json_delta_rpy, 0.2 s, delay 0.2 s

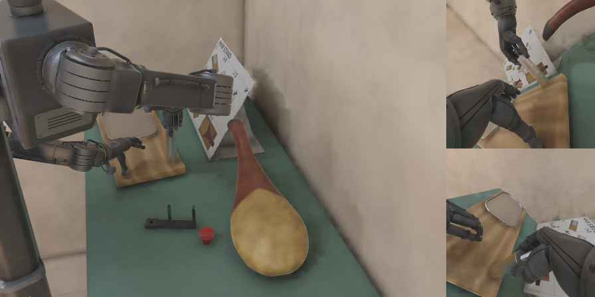R 436 180 139, 0 0 -100, 40 92 0, 22, tips 11 22 104, 18 57 105, 2 56 105, -10 51 102, -23 52 92. L 319 213 63, 49 17 -86, -81 -29 -51, 81, tips 13 12 101, 18 -89 104, 3 -90 105, -10 -90 102, -24 -88 86. Base. Camera -202 -1007 909, 49 69 -53, 81 -58 -1

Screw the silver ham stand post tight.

{"right": {"rotation": {"roll": 0.0, "pitch": 0.1, "yaw": -3.5}, "grip": 0.09}}
